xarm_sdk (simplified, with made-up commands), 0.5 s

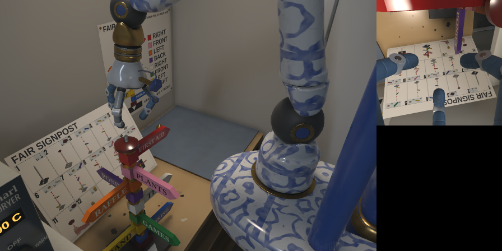R 426 164 363, 6 13 -99, 59 79 14, 60, tips 0 -38 139, 33 19 140, -33 19 139. Base. Camera -7 576 715, 44 -72 -54, -85 -53 1
arm.set_servo_cartesian([425.8, 164.1, 363.1, 172.2, -1.5, 143.4])
arm.set_gripper_position(361)
arm.move_thumb(0.0, -38.2, 139.4)
arm.move_index(32.8, 19.4, 139.5)
arm.move_middle(-33.2, 18.8, 139.4)
base.move(0.0, 0.0, 0.0)

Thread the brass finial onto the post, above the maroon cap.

arm.set_servo_cartesian([490.2, 38.0, 286.6, 175.6, -0.7, 158.8])
arm.set_gripper_position(358)
arm.move_thumb(0.0, -38.3, 139.5)
arm.move_index(32.5, 19.3, 139.4)
arm.move_middle(-33.5, 19.1, 140.1)
